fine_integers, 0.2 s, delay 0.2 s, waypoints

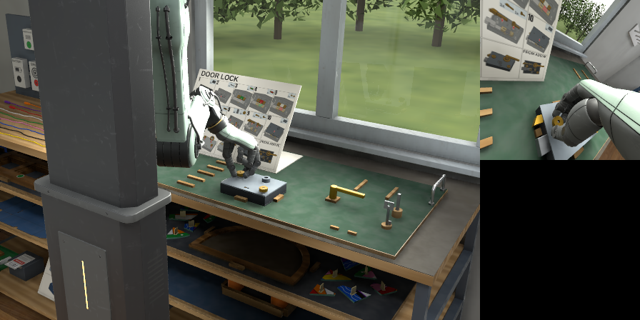R 539 112 64, 1 0 -100, 66 -75 1, 15, tips 18 36 149, 31 70 150, 8 70 150, -14 52 67. Base. Camera -799 -758 735, 78 51 -37, 55 -83 1
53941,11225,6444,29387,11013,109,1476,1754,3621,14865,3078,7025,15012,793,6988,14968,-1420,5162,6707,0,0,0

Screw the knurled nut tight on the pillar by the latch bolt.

54041,11450,6454,31331,652,-16,18,2343,5429,14363,2885,6082,14693,793,6096,14567,-1421,5116,6705,-43,0,-5
